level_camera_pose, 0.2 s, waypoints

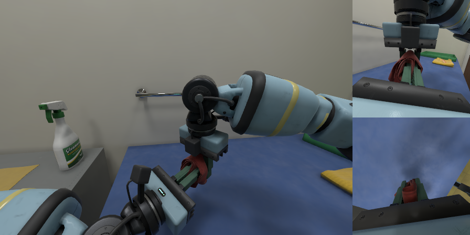R 71 240 281, 10 99 7, 67 -1 -75, 22. L 50 216 257, 73 -12 67, 68 17 -71, 4. Base. Head -8 18. Camera 374, 0 31 95, 100 0 0
R518560320510599507567499425022 L513554314573488567568517429004 B500500500 E500500

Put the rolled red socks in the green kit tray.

R518560320510599507567499425019 L513554314573488567568517429000
